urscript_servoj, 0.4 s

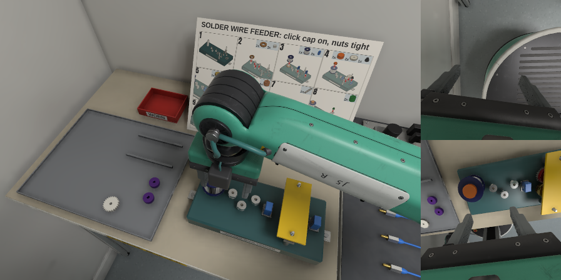R joints 79 43 -79 122 -95 97 -97, 470 -153 1007, 0 1 -100, -10 -100 -1, 70. L joints -32 8 -10 86 0 -43 1, 185 247 433, 16 -1 -99, -20 -98 -2, 110. Torso joints 665. Camera 261 -185 1434, 58 16 -80, 22 -97 -3
servoj([1.3842, 0.7520, -1.3808, 2.1297, -1.6537, 1.6882, -1.6868]) # right
rq_move(94) # right
servoj([-0.5629, 0.1457, -0.1738, 1.4951, 0.0041, -0.7592, 0.0218]) # left
rq_move(0) # left
set_torso([0.665])

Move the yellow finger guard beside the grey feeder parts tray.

servoj([1.3414, 1.0442, -1.3488, 2.1535, -1.6574, 1.6519, -1.9447]) # right
servoj([-0.5624, 0.1456, -0.1738, 1.4948, 0.0039, -0.7600, 0.0218]) # left
